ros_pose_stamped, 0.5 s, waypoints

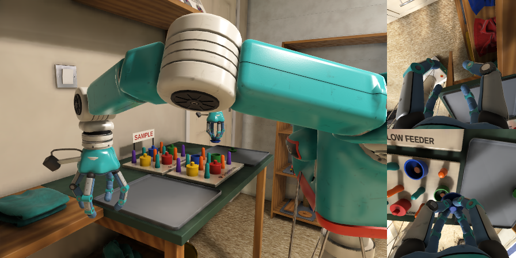R 424 -477 124, 0 0 -100, -84 -54 0, 9, tips 0 -8 123, 12 0 123, 0 14 123, -10 0 123. L 575 244 112, 1 0 -100, 99 13 1, 60, tips 0 37 123, 37 0 123, 0 -37 123, -37 0 123. Base. Camera 274 709 363, 21 -96 -16, -98 -21 1
right_pose: {position: {x: 0.4236, y: -0.4771, z: 0.1241}, orientation: {x: -0.877, y: 0.481, z: 0.000, w: 0.000}}
right_gripper: {position: 0.0086}
right_thumb: {thumb_x: 0.0000, thumb_y: -0.0084, thumb_z: 0.1232}
right_index: {index_x: 0.0124, index_y: 0.0000, index_z: 0.1233}
right_middle: {middle_x: 0.0000, middle_y: 0.0136, middle_z: 0.1235}
right_ring: {ring_x: -0.0096, ring_y: 0.0000, ring_z: 0.1227}
left_pose: {position: {x: 0.5754, y: 0.2445, z: 0.1120}, orientation: {x: 0.659, y: 0.752, z: 0.003, w: 0.000}}
left_gripper: {position: 0.0598}
left_thumb: {thumb_x: 0.0000, thumb_y: 0.0366, thumb_z: 0.1232}
left_index: {index_x: 0.0366, index_y: 0.0000, index_z: 0.1229}
left_middle: {middle_x: 0.0000, middle_y: -0.0366, middle_z: 0.1231}
left_ring: {ring_x: -0.0367, ring_y: 0.0000, ring_z: 0.1232}
base: {forward: 0.0000, left: 0.0000, turn_left: 0.000}

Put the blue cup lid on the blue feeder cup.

right_pose: {position: {x: 0.4947, y: -0.4048, z: 0.1026}, orientation: {x: -0.886, y: 0.463, z: -0.003, w: 0.003}}
right_gripper: {position: 0.0000}
right_thumb: {thumb_x: 0.0000, thumb_y: 0.0086, thumb_z: 0.1121}
right_index: {index_x: -0.0106, index_y: 0.0010, index_z: 0.1083}
right_middle: {middle_x: 0.0010, middle_y: -0.0114, middle_z: 0.1075}
right_ring: {ring_x: 0.0094, ring_y: 0.0010, ring_z: 0.1097}
left_pose: {position: {x: 0.5754, y: 0.2444, z: 0.1116}, orientation: {x: 0.659, y: 0.752, z: 0.003, w: 0.000}}
left_gripper: {position: 0.0600}
left_thumb: {thumb_x: 0.0000, thumb_y: 0.0373, thumb_z: 0.1233}
left_index: {index_x: 0.0373, index_y: 0.0000, index_z: 0.1232}
left_middle: {middle_x: 0.0000, middle_y: -0.0367, middle_z: 0.1230}
left_ring: {ring_x: -0.0367, ring_y: 0.0000, ring_z: 0.1231}
